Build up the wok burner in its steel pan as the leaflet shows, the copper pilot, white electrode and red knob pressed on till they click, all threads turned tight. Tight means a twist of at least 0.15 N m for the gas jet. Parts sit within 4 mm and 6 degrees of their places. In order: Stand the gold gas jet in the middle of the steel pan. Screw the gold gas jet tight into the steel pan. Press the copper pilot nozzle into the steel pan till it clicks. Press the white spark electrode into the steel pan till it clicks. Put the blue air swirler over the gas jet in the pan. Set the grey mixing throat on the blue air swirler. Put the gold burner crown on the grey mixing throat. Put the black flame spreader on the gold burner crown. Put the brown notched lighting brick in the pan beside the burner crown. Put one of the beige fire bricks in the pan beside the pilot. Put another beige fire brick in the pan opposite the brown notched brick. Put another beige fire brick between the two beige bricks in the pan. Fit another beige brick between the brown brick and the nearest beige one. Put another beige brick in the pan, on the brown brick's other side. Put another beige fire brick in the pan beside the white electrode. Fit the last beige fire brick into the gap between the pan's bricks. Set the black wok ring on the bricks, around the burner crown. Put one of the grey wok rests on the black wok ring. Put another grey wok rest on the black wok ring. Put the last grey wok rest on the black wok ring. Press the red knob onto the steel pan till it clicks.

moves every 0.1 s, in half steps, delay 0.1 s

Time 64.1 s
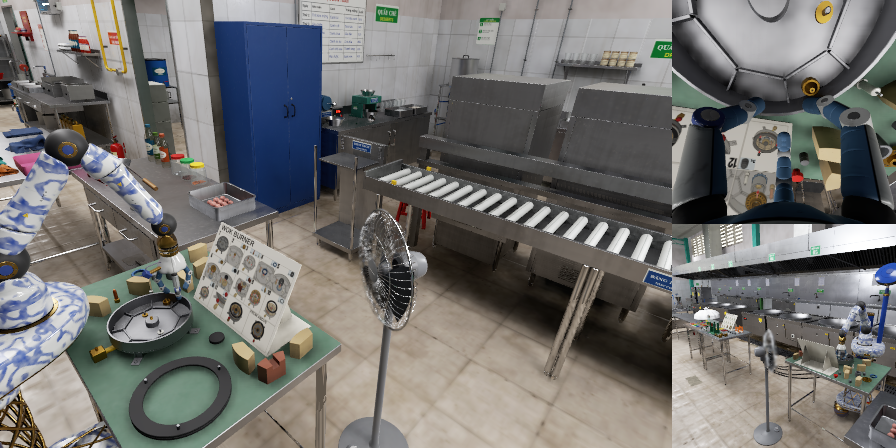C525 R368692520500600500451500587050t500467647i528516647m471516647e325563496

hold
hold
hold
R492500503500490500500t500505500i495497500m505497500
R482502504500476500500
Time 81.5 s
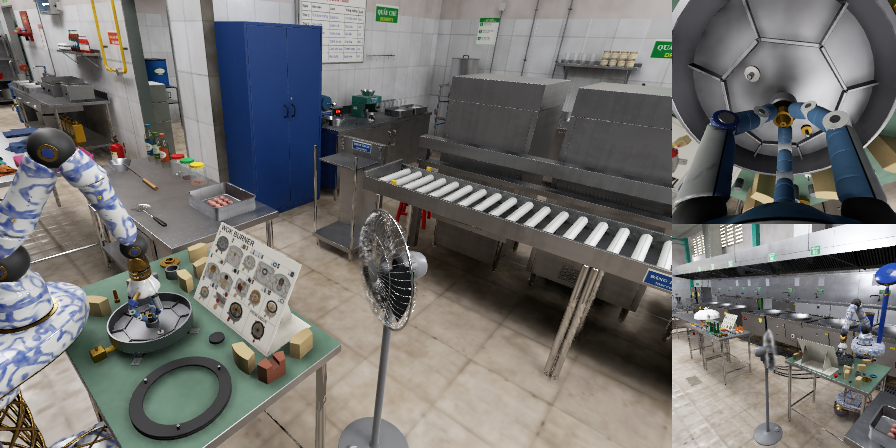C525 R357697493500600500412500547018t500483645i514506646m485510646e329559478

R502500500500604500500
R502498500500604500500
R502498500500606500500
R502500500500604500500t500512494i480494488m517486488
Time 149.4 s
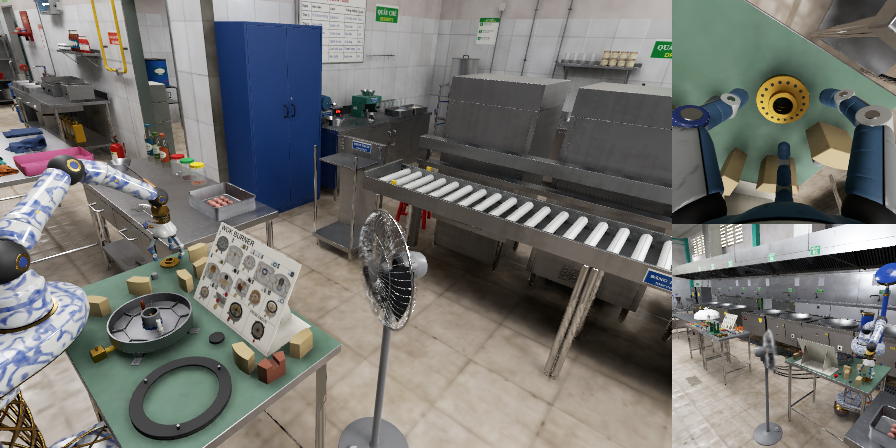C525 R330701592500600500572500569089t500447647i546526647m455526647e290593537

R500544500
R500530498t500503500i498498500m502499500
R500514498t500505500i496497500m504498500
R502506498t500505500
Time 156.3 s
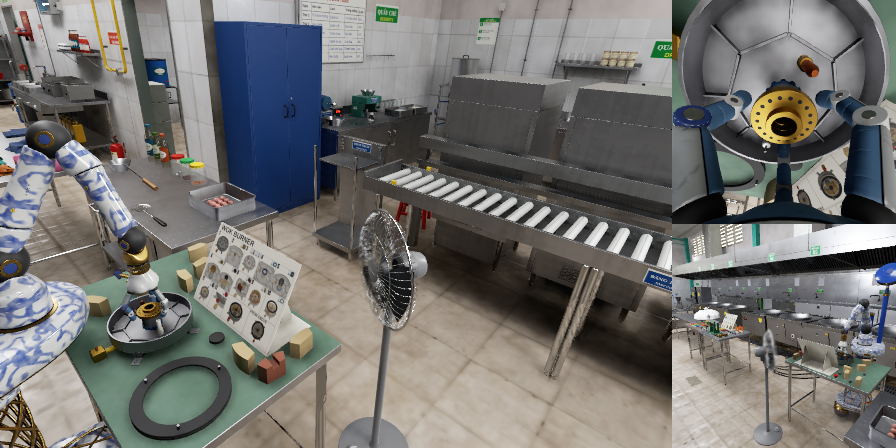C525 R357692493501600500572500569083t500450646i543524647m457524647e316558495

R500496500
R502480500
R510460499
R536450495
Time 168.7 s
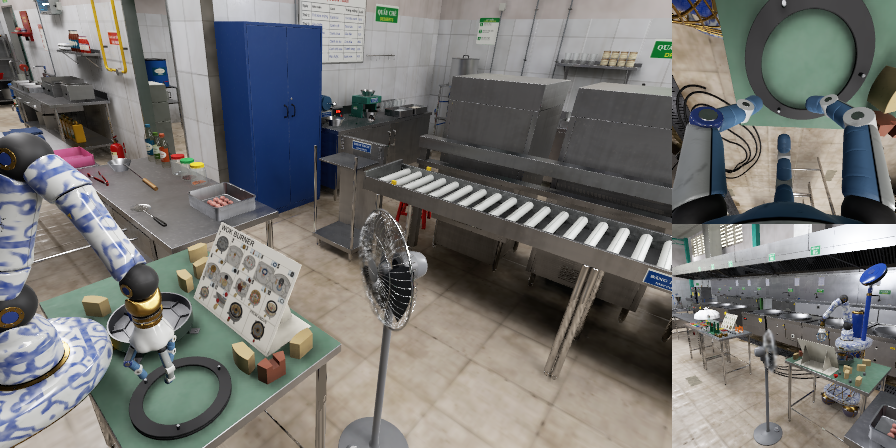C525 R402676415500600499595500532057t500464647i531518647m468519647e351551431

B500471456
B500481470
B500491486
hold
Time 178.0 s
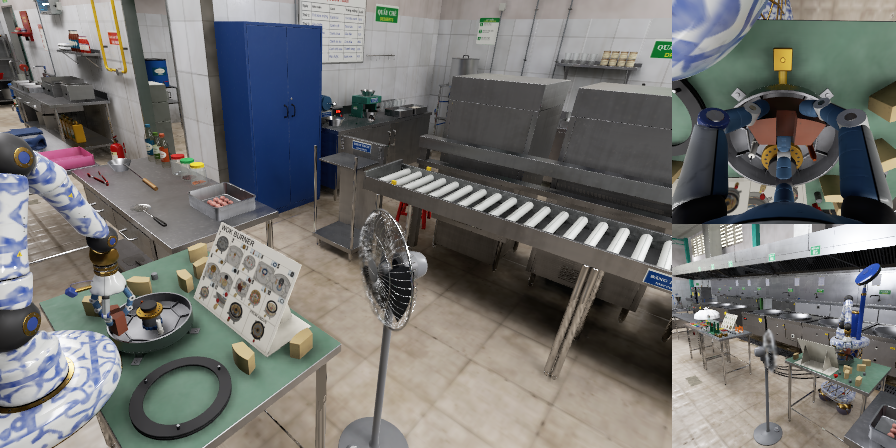C525 R339683474492599492469505595044t500473646i524515646m471517647e336552436

R501536496502496500500
R500540500
R500534498
R500524498
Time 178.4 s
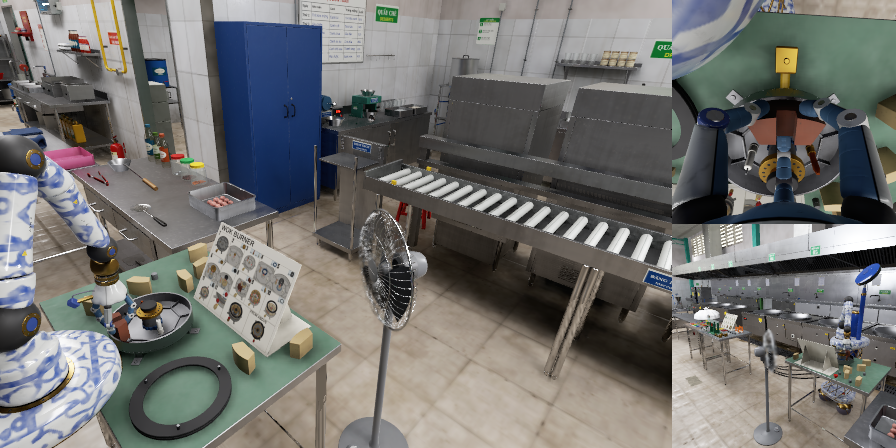C525 R339691473493600494466503594044t500473646i524515646m471517647e337554441

R500516498
R500508500
hold
hold
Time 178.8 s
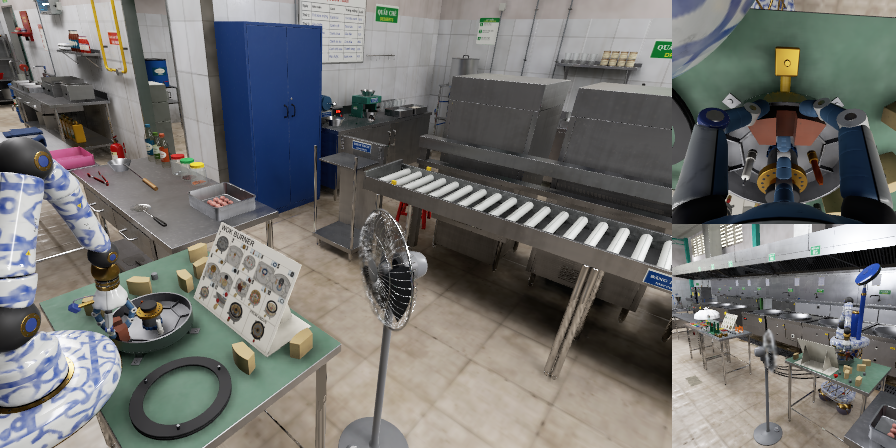C525 R339694473493600494466503594043t500473646i524515646m471517647e338557445

Rt500503499i497500499m508495497
R500500498t500501500i499500500m500500501
Rt500499500i501501500m499500500
R500500500t500498500i502501500m499500500
Rt500497500i502502500m499500499
Rt500497500i503502500m498501500
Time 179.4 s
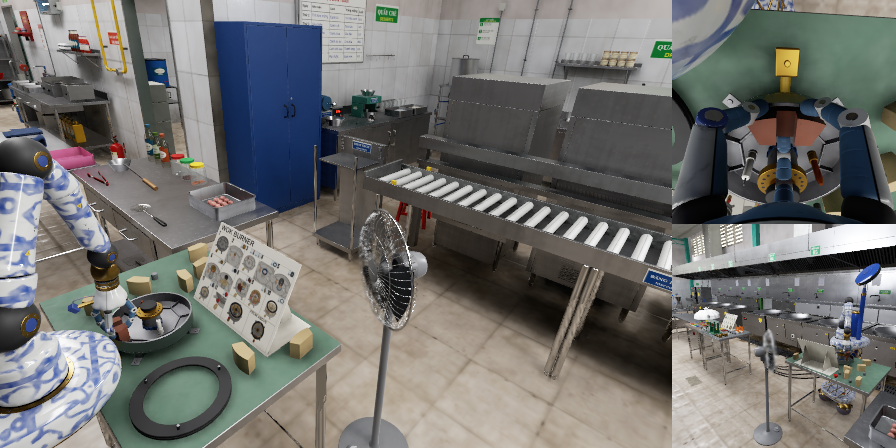C525 R339694473493600494466503594047t500471646i525515646m469518647e338556445

Rt500493500i504502500m497502500
Ri504502501m498501500
Ri504501501m501500500
hold
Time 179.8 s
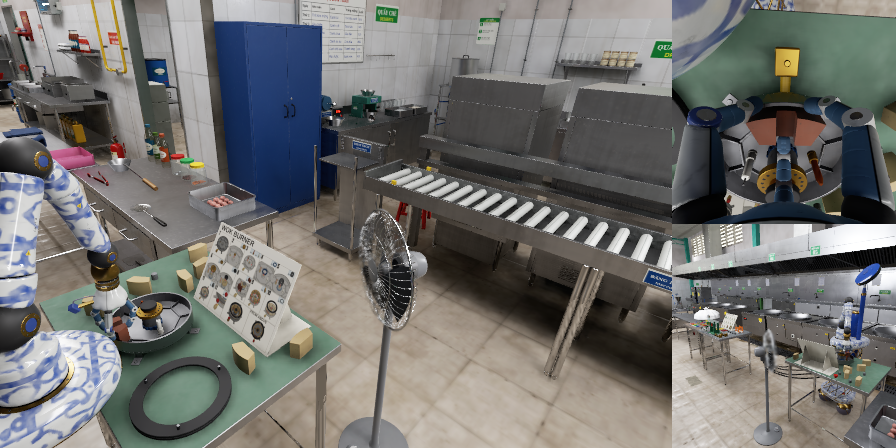C525 R339694473493600494466503594057t500463646i530518647m467519647e338557445

R500496500
R500478500
R506458497
R529438494502500498500
R557430492502502498500t500497501i503502500m497501500
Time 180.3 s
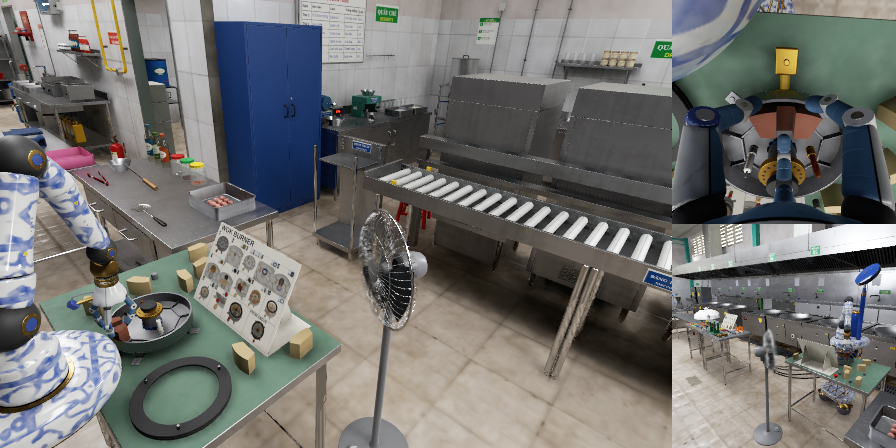C525 R339690473493600494466503594057t500463646i531518647m468519647e337554440

R589450488
R613478485500502498500
R627494483499504496500t500499500m499501500
R631500480501504496500
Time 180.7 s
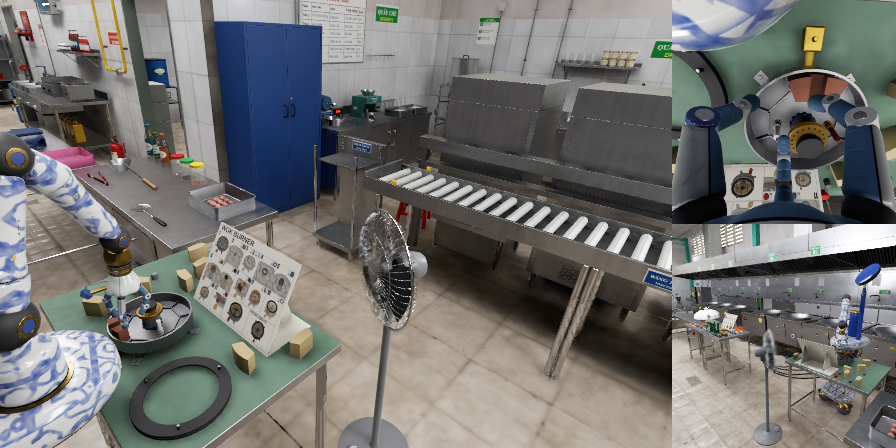C525 R356680470493600496467502594063t500461647i534520647m466519647e341550430

R631500480501504496500
R631500482501502494500
R629500483501502494500e544518524
R631500482501504494500
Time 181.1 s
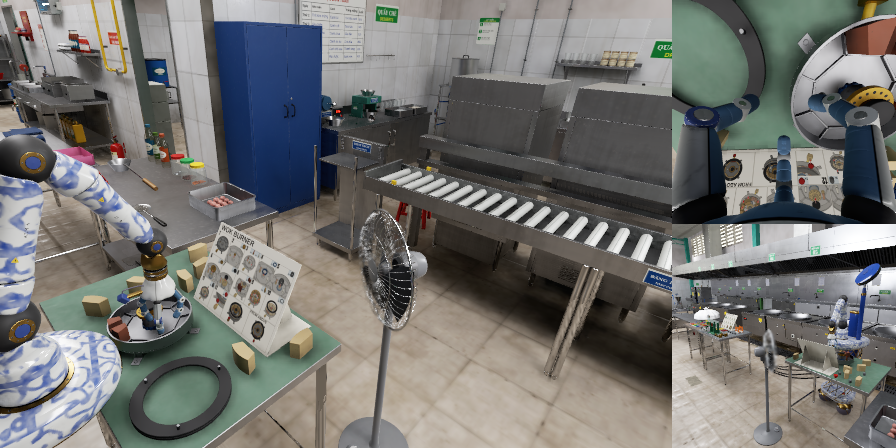C525 R383679467495600497470501595064t500460647i534520647m466520647e351552432

R629502483501504496500
R629502481501502496500
R631500480501502496500
R625502481503504494500
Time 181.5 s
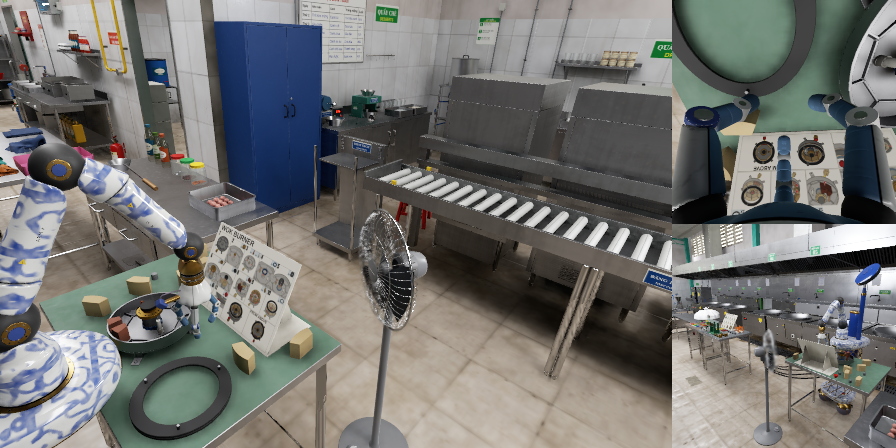C525 R410679463497600498472501596064t500460647i534520647m466520647e363558437

R603514486
R579526489
R544534494
R516536498
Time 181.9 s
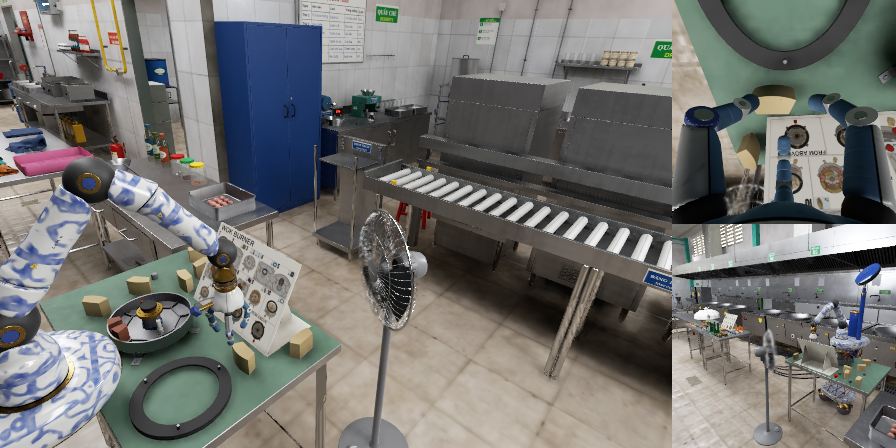C525 R432682460499600500473500596064t500460647i534520647m466520647e376565439

R502522500
R500508500
hold
hold
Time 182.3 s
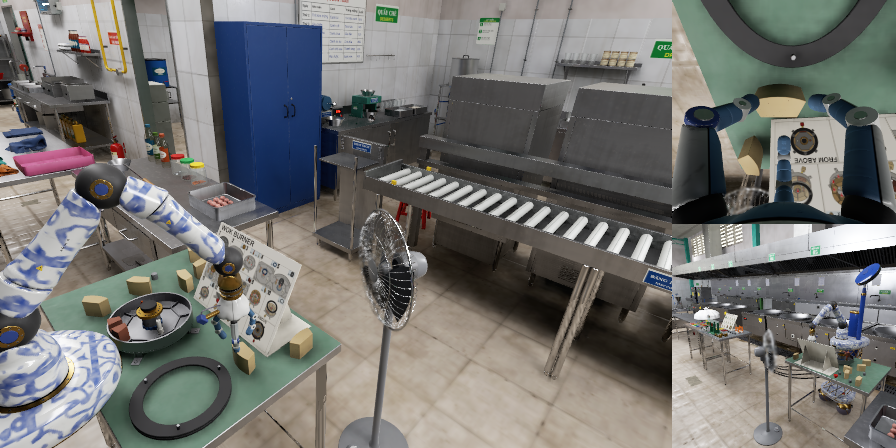C525 R434687460499600500473500596064t500460647i534520647m466520647e379568440

hold
R501512506
R501526508
R501542508
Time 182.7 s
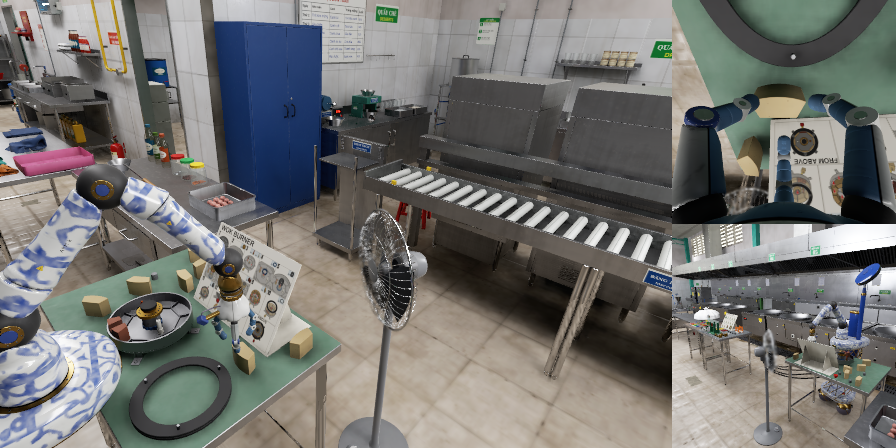C525 R434689461500600500473500596064t500460647i534520647m466520647e379568441

R501550504
R500546502e516526516
R500530500t500503500i497498500m503498500e510518513
R500514500t500506500i495497500m505497500
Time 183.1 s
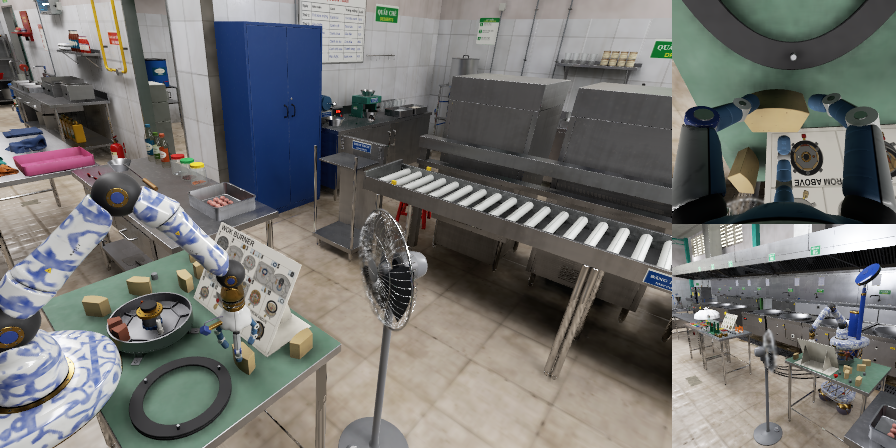C525 R434698462499600500473500596063t500460647i534520647m466520647e383574444

R500506498
R500502500t500506500i495497500m505497500
Rt500500499i495497500m505497500
Rt500499500i495497500m505497500
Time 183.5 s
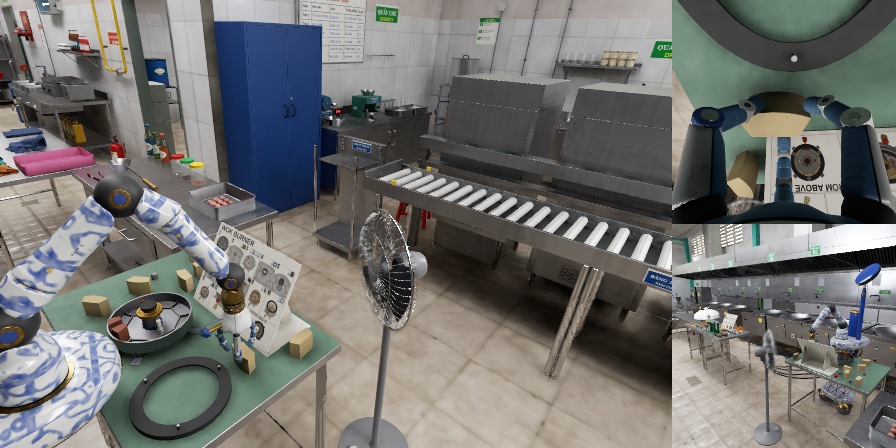C525 R434699461499600500473500596051t500466647i528516647m471517647e384575445

R500500500i495497500m500500499
Ri495497500
Rt500503499i498499499m504498499
Rt500506498i494497497m509495498
Rt500509497i490495495m513493496
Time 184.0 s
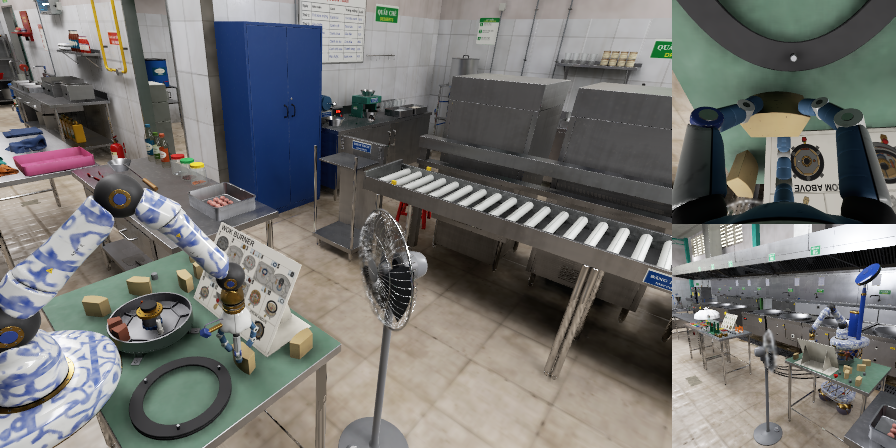C525 R434700461500600500473500596048t500465647i524513647m472516646e384575445

Rt500509498i489494496m513492496
Ri490496496
R500496500t500506498m513492495
R500480500i490498497
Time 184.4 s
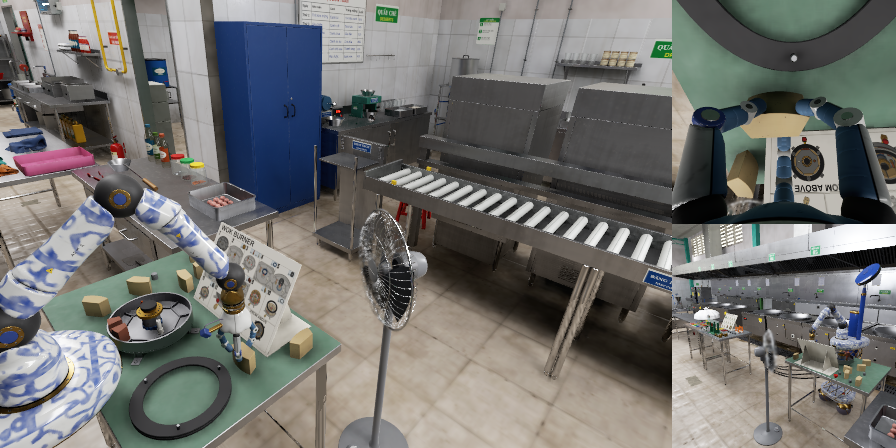C525 R434700461500600500473500596043t500469646i523511646m473516647e384575445

R498460500i490499497
R492426503500502500500
R485398508500506500500i490501497m514493495
R472388516500514500500
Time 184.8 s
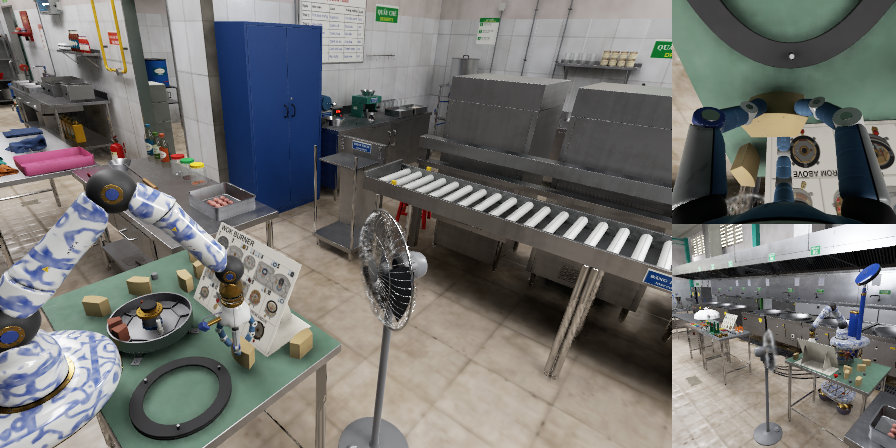C525 R434692462500600500474500597042t500469645i522510645m472515647e380570443

R457394524500520500500
R440412532500528500500t500504499i490502497
R427432540500534502500
R415454546500538502500
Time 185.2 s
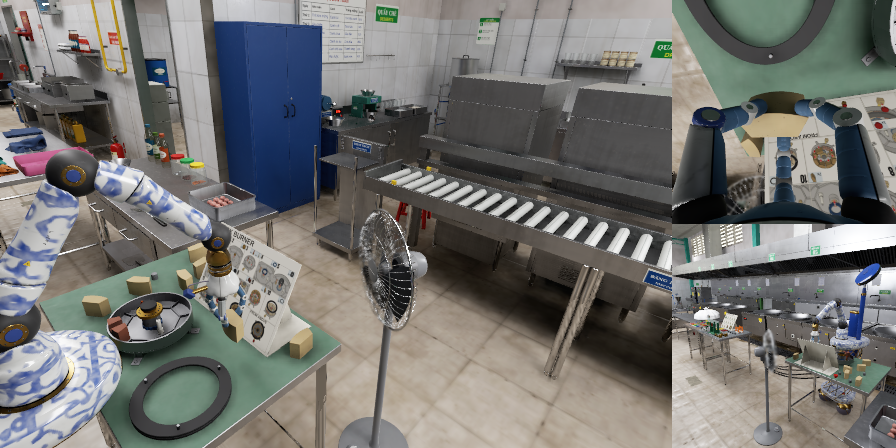C525 R427672465500600500484500599042t500470645i522510645m472516647e366559437

R412474550500540502500
R408488551498544502500i490502497e446488505
R410494551498544502500e451492509
R410498551500542502500
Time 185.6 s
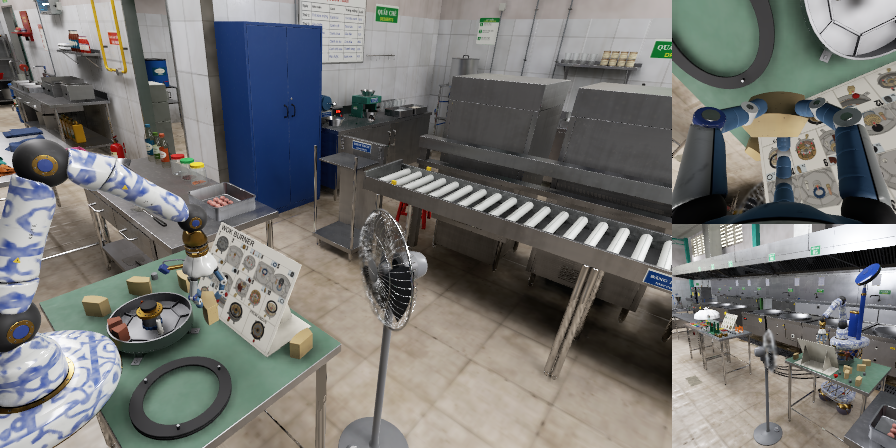C525 R407664476500600500517500599042t500470645i521511645m472516647e353554436

R410498549500542500500
R410498549500542500500
R410498551500542502500
R410498553502542502500
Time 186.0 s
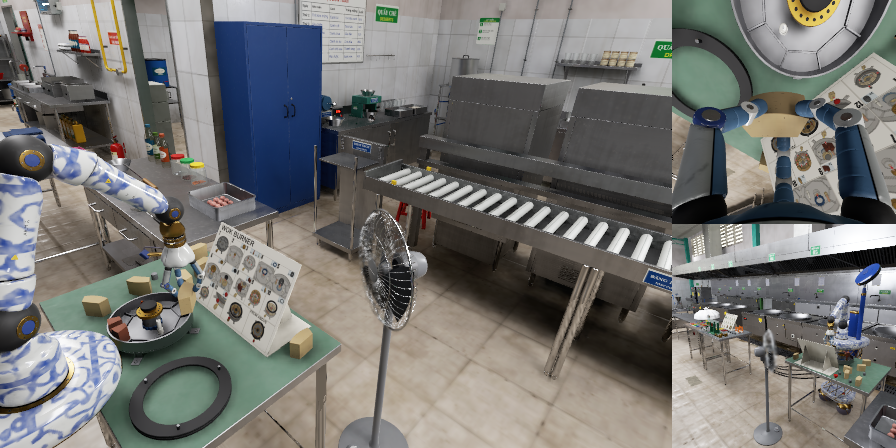C525 R388664487500600500546500589042t500470645i521511645m472516647e344553437

R410498551502542502500
R410498549500542502500t500503500i490502498m516493494
R408498551500542502500
R410498551500542500500e456510520
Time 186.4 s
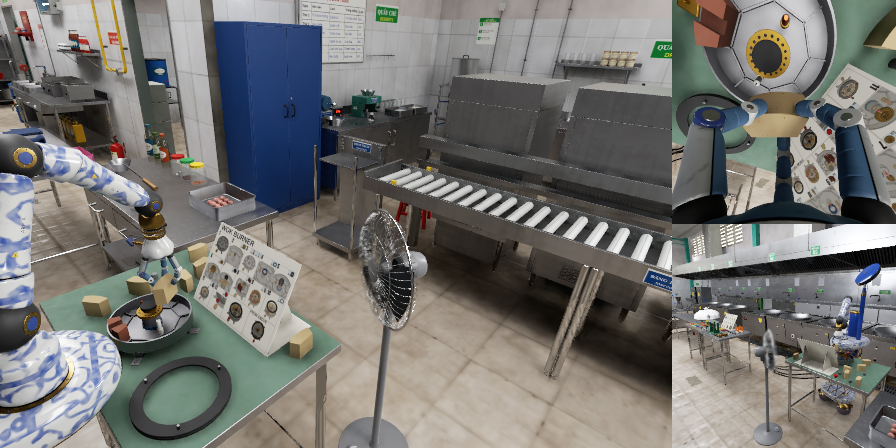C525 R369664497500600500571500570042t500470646i521511645m472516647e337554439

R412498548500542500500e454512520
R412500548500542502500e457514522
R416506548502540502500
R436526535500532500500
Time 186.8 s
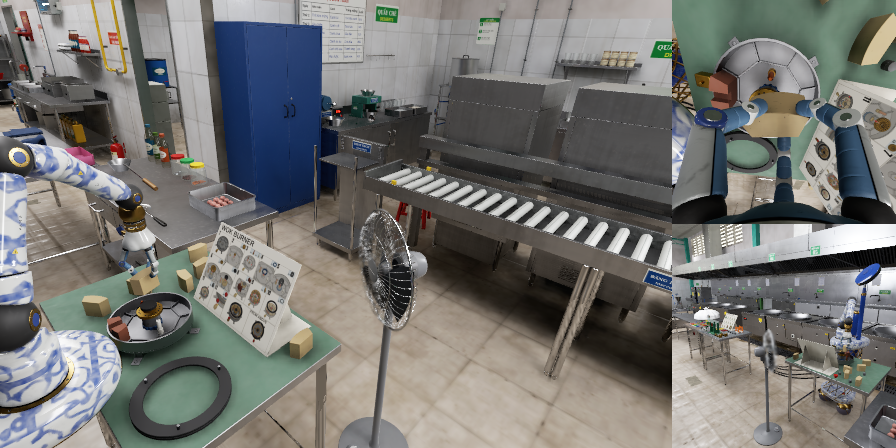C525 R350664508500600500589500545042t500470646i522511646m472516647e328556444

R457546524500522500500t500502499
R480548513
R493538505
R500518498
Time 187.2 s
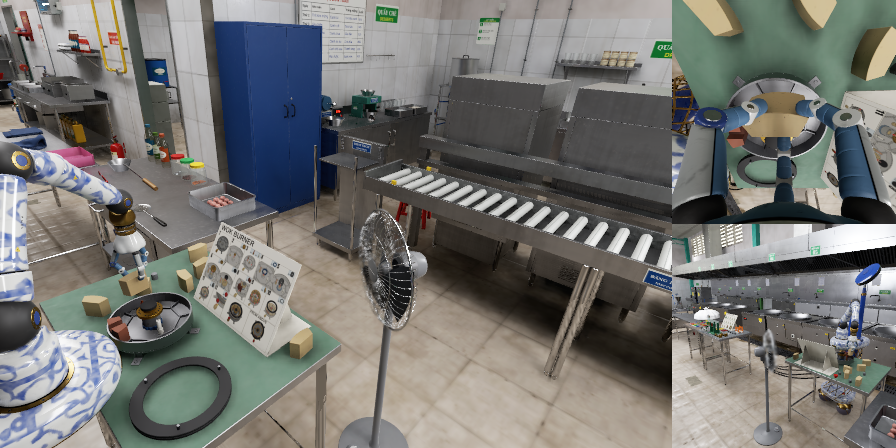C525 R340672514500600500596500530042t500470646i522511646m472516647e322561450

hold
hold
hold
hold
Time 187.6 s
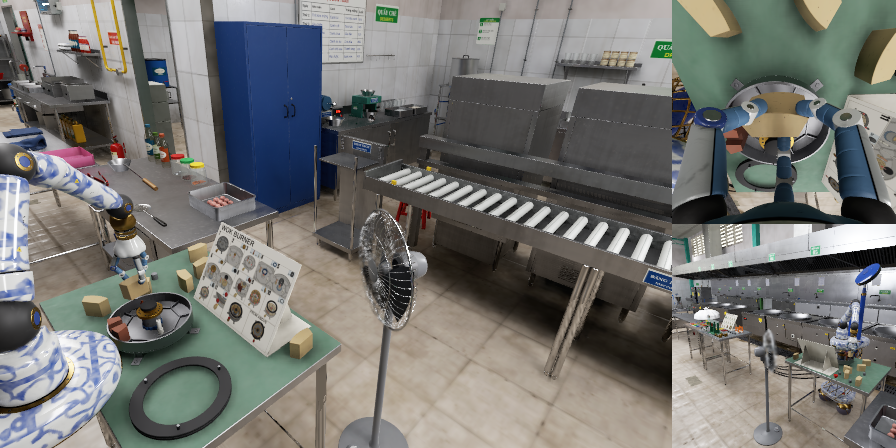C525 R339675514500600500595500530042t500470646i522511646m472516647e322562452

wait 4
R500500500496506503500
R500506498493510505500i490502497
R500520498493510505500
R500532498495506505500
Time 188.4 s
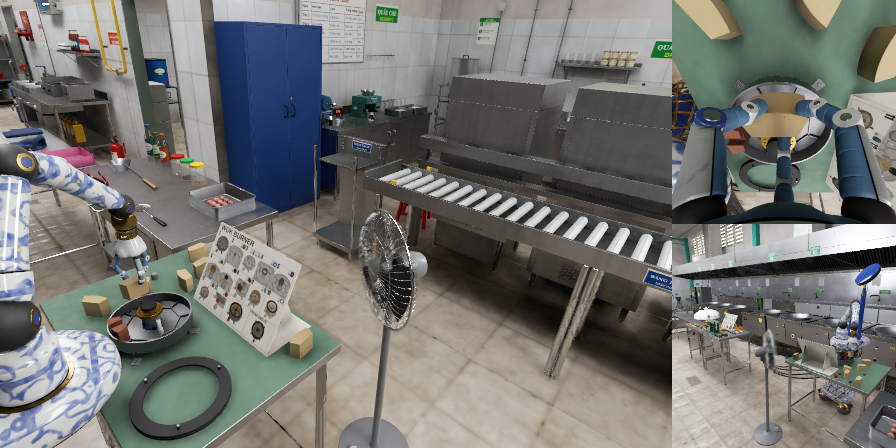C525 R339676513498600498596502526042t500470646i522511646m472516647e322563453

R500544500
R500552500
R500548500
R500538498
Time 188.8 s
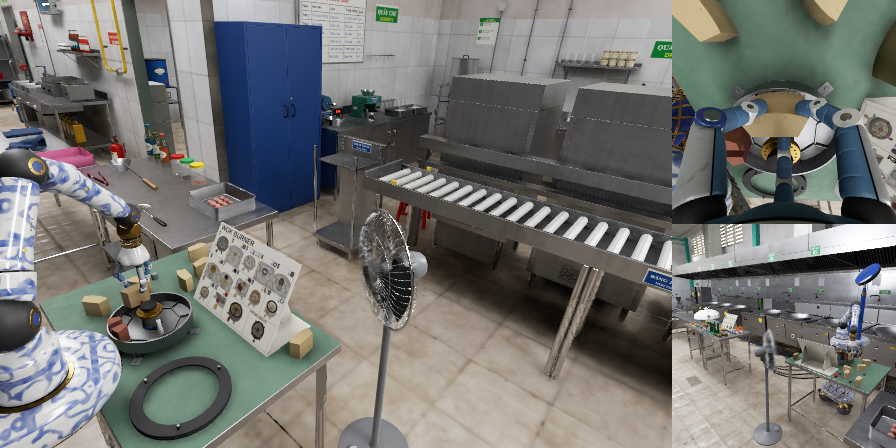C525 R339685513496600495597505524042t500470646i522511646m472516647e323567459

R502526498
R500516500
R500508500
hold
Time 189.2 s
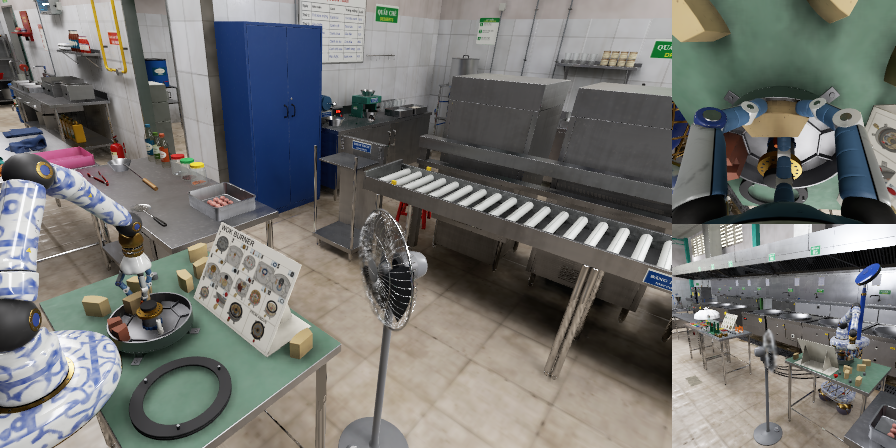C525 R339691513496600495597505524042t500470646i521511646m472516647e323570462

Ri491502497
hold
Rt500501500i494500498m512494496
Ri497500500m504498499
R498498500t500499500i500501500m499500500
Rt500499500i501501500m499501500
Rt500498500i502501500m499501500
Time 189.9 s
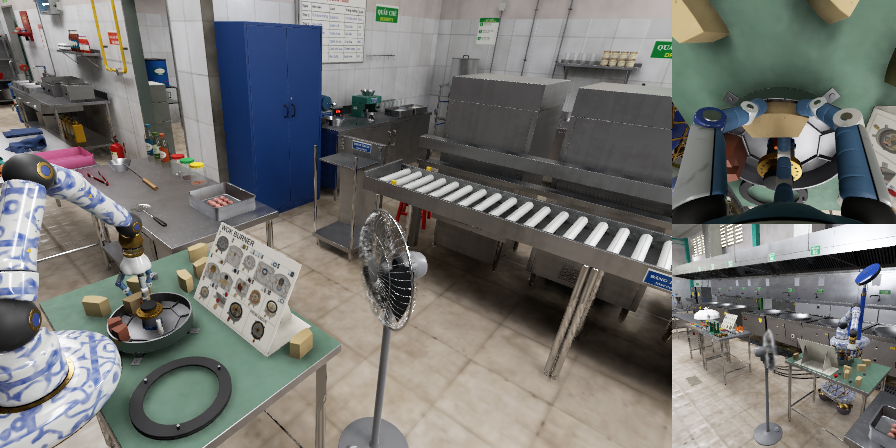C525 R339692513496600495597505524044t500469646i523512646m470517647e323570462

Rt500497500i502502500m499501500
Rt500495500i505504500m497501500
Rt500497500i507505500
Rm499500499
Rt500499500i504503500
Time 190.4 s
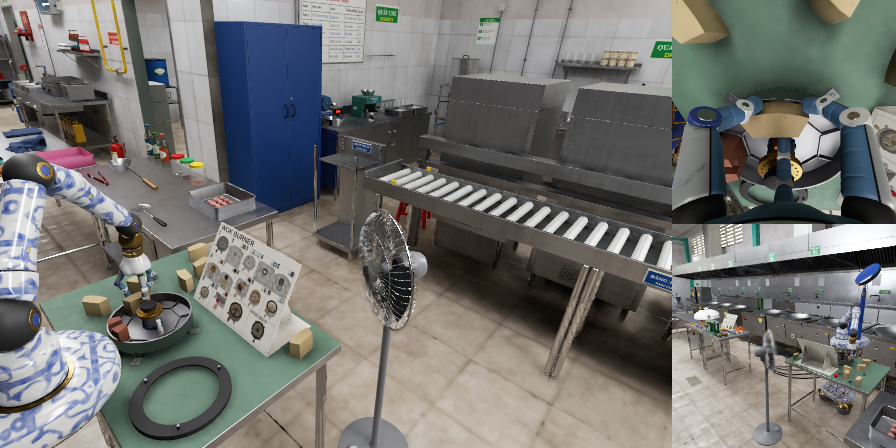C525 R339692513496600495597505524055t500464646i529516646m467519647e323570462

hold
R500496500
R502480500
R504462497
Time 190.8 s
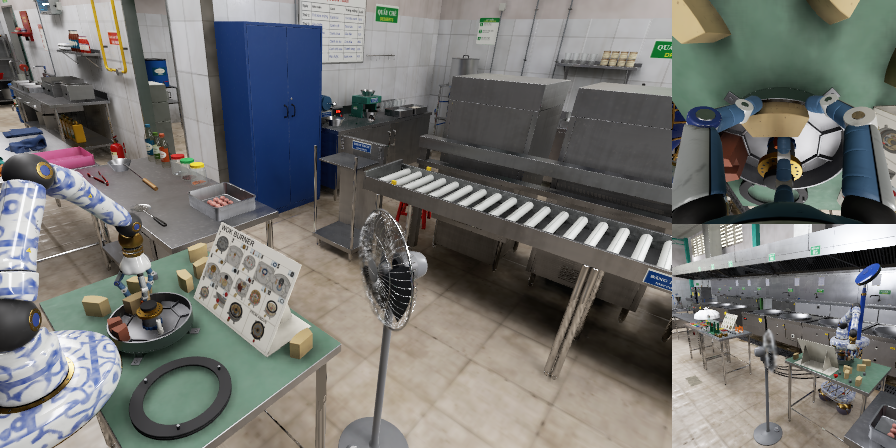C525 R339691513496600495597505524057t500464646i531518646m468518646e323570462

R519440489502492500500
R538430481502484502500t500496500i503502500m497502500
R566446469502474502500
R587472458502464502500
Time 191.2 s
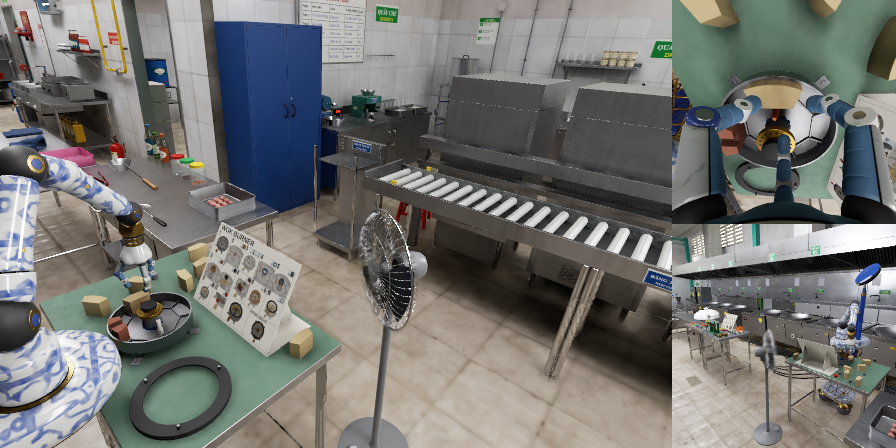C525 R345679511496600497595505531061t500461646i533519646m467519646e326564455

R595492453504460501500e546484480
R596498453504460499500e546488484
R596500453504460499500e550492485
R596500453504460499500
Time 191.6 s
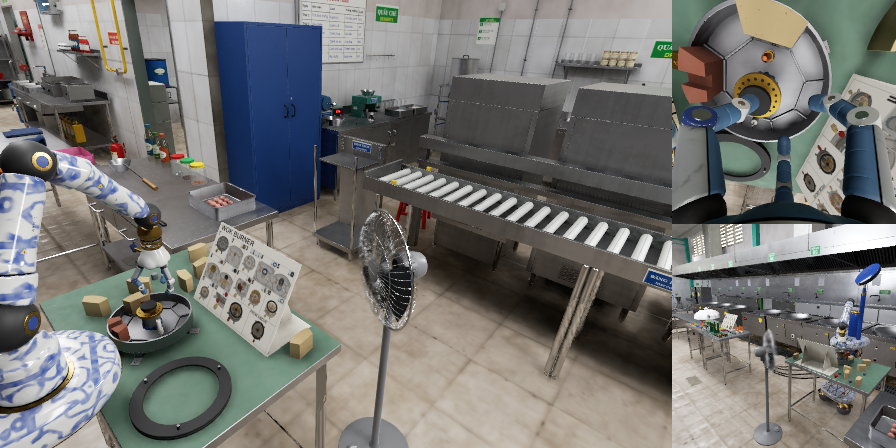C525 R362677502495600499584505554064t500460646i534520646m465520646e336559450

R598500452504460499500
R596500453502460500500
R596500453504460499500
R596500453504458499500
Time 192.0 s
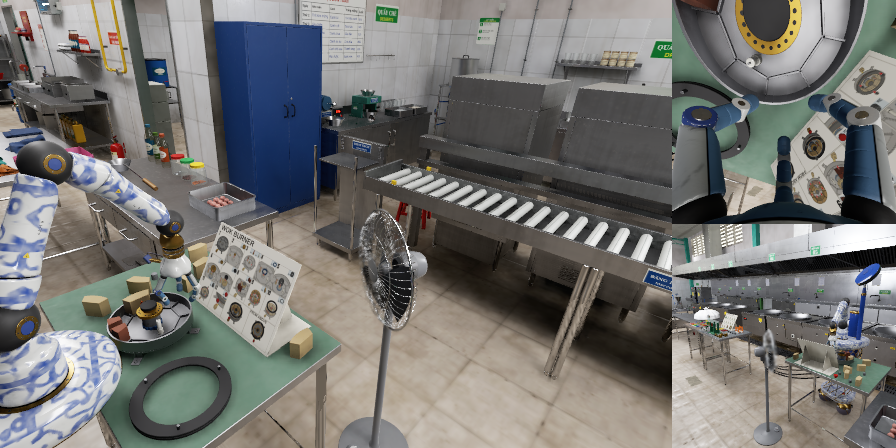C525 R385677492495600501562503579064t500460646i534520646m465520646e347558447

R596498453504458499500
R596498453504460497500
R597500455504460497500
R597500455506458497500
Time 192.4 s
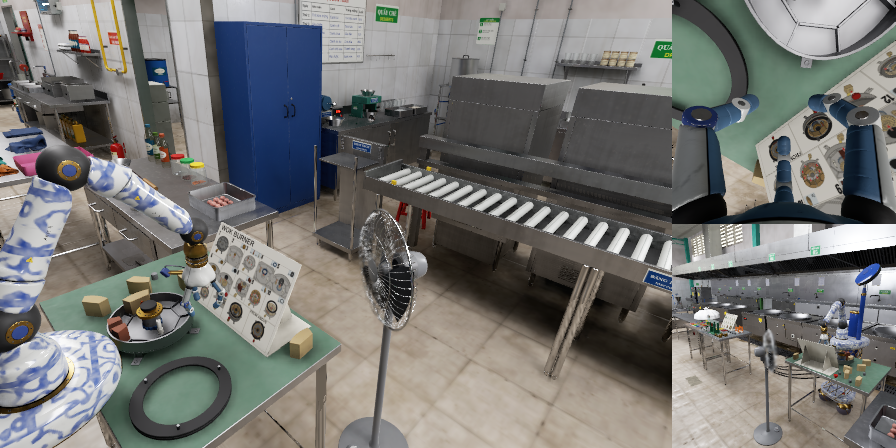C525 R406677482494600503536500593064t500460646i534520646m465520646e359560443

R597500457506458497500
R599498456506458497500
R598500461504456497500
R598500462504456497500e557530488
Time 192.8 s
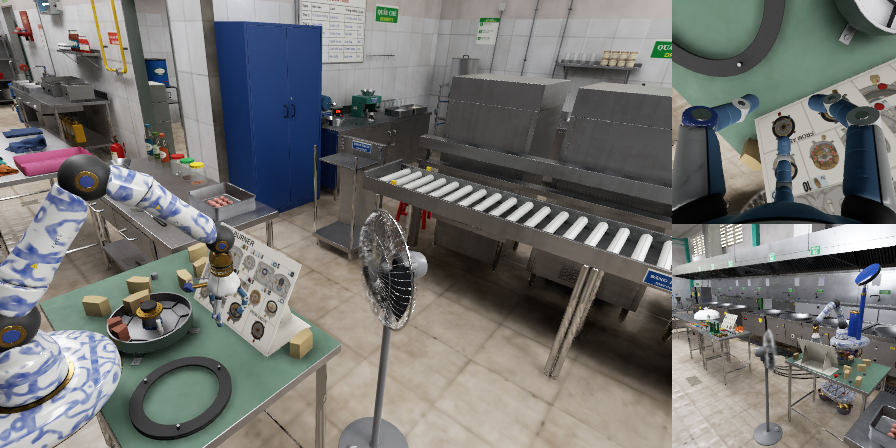C525 R426677473494600505506495600064t500460646i534520646m465520646e372563439

R598500464506456497500e559532486
R598500466507454495500e560536482
R599500470507452495500e562540479
R598500477505452495500e562548479
